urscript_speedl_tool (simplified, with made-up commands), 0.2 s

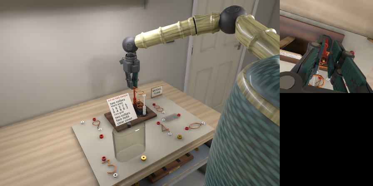R -53 477 959, 0 100 -1, 84 0 54, 16. Base. Camera 648, -1 49 87, 100 2 0

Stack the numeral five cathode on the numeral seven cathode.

speedl(in_tool([0.001, 0.002, 0.054, 0.00, 0.00, 0.00]), a=5)
rq_move(235)
set_base([0.000, 0.000, 0.00])
